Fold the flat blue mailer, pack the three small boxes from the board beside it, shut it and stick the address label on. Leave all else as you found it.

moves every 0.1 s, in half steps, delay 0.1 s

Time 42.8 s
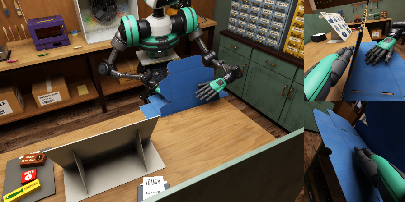C535 R518702532524596487586473457030t555604574i527643597m504654601r482644597l460625583e412666589 L568682519446582521568527568029t555396574i527357597m505347602r482355597l460376584e594664603

L523514455477502497500
Ri500497504m500475521r501497504 L520522464485498495500t501500500
L519526468486498494500
Rm500474521r501497503 L519526471487500496500
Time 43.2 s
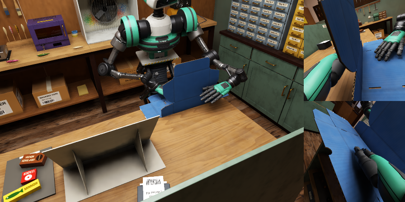C535 R518702532524596487586473457030t555604574i527643597m504654601r482645598l460625583e412666589 L573685509448585507569537562029t555396575i526357597m505347602r482355597l460376584e593660596

L519526471487500496500t501500500
L522526474487498493500
Ri500496504m501474521 L540520484488498484500t501500500
L561516500486498477500t497499500
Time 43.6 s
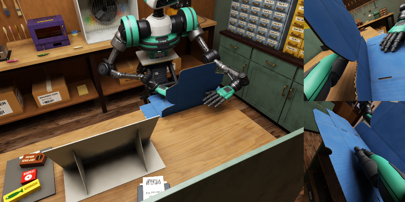C535 R518702532524596487586473457030t555604574i527643597m504654601r482645598l460625583e412666589 L578690503452588499571539559030t557396575i526357597m505347602r482355597l460376584e594657593

L578510508486496471500
Ri500497503 L582508516486496469500t501500500
Rm501473521 L584508521489500469500t502500500
L583510528495504469500
